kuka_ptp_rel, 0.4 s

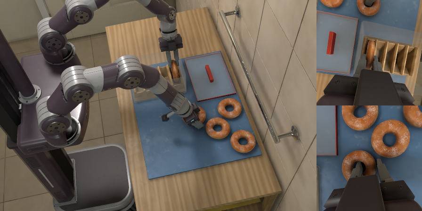R joints -8 44 37 73 58 2 -62, 568 -115 25, 40 8 -91, 21 -98 1, 45. L joints 6 55 -3 92 -143 -44 55, 523 144 110, 1 -42 -91, -100 -2 0, 21. Torso joints 735. Base. Camera 365 -935 1392, 3 56 -83, 98 -17 -8

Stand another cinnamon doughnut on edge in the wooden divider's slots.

R: PTP_REL {A1 0.10, A2 0.83, A3 -1.64, A4 1.01, A5 -0.25, A6 0.12, A7 0.14}
R: GRIP(39.3)
L: PTP_REL {A1 0.02, A2 1.14, A3 0.32, A4 -0.79, A5 0.37, A6 0.34, A7 -0.63}
L: GRIP(19.2)
